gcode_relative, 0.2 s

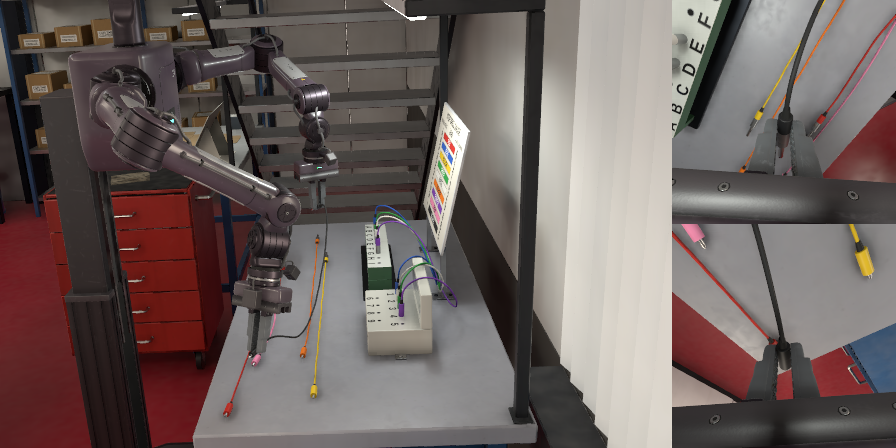R 355 -449 957, -16 -29 -94, 87 -50 1, 12. L 463 155 1059, -1 4 -100, -91 -41 0, 12. Base. Camera 549 -1727 1630, -2 95 -32, 100 1 -5

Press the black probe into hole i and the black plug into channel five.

T1 G91 G1 X23.0 Y1.7 Z53.9 A7.7 B-4.7 C-7.6 S0.0
T2 G91 G1 X11.4 Y0.2 Z19.7 A-6.6 B-2.9 C8.3 S0.0
